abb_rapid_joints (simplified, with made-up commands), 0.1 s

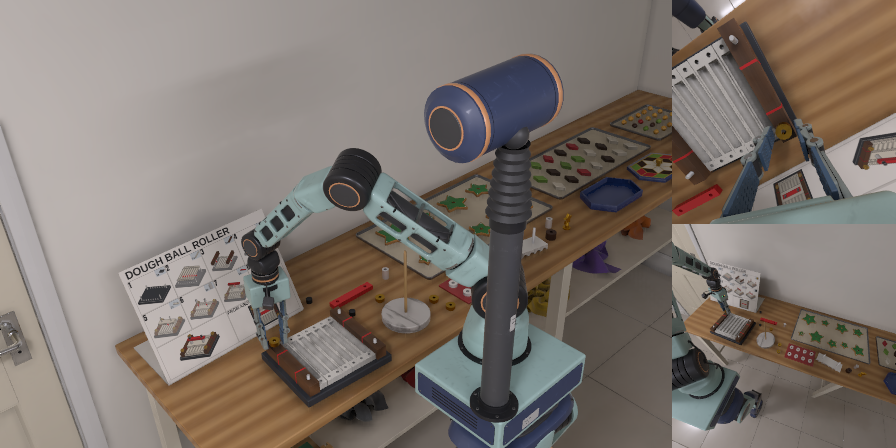R joints -42 46 -22 94 22 44 27, 506 243 83, 0 0 -100, 28 96 1, 37. Torso joints 448. Base. Camera -659 923 1210, 68 -52 -52, -64 -77 -6
MoveAbsJ [-42.4,45.6,-21.6,94.3,22.4,44.0,27.1], v10, fine, tool0;
g_MoveTo 37.2;
Set_torso [447.8];
Set_base [0.0,0.0,0.0];

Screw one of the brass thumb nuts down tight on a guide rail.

MoveAbsJ [-37.7,44.5,-14.8,94.4,15.3,42.7,3.7], v300, fine, tool0;
Set_base [0.0,0.1,0.0];
